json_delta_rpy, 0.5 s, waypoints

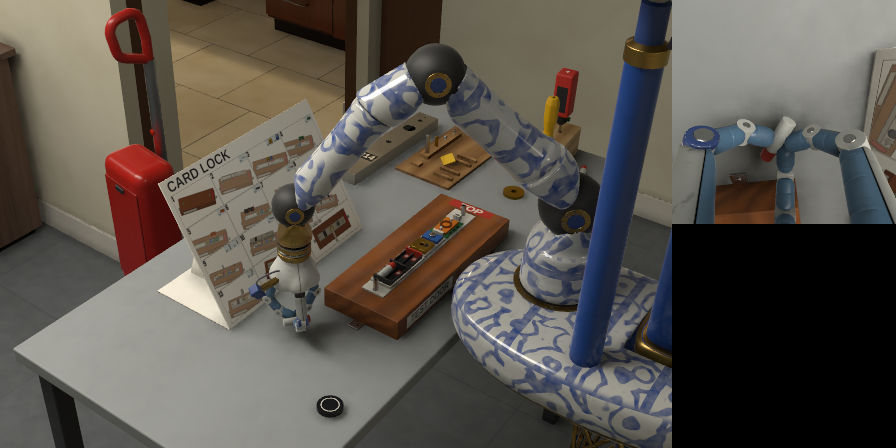R 437 287 30, 1 0 -100, 79 -61 1, 9, tips 0 -19 133, 7 5 133, -6 5 133. Base. Camera -417 1313 1151, 49 -66 -56, -80 -60 0

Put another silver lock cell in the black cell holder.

{"arm": {"position": {"x": -2.2, "y": -88.4, "z": 36.6}, "rotation": {"roll": -0.2, "pitch": 0.3, "yaw": 11.4}, "grip": 0.00, "thumb": {"thumb_x": 0.0, "thumb_y": 5.2, "thumb_z": -2.5}, "index": {"index_x": -4.3, "index_y": -4.3, "index_z": -4.1}, "middle": {"middle_x": 4.7, "middle_y": -4.3, "middle_z": -4.2}}, "base": {"forward": 0.3, "left": -0.3, "turn_left": 0.0}}
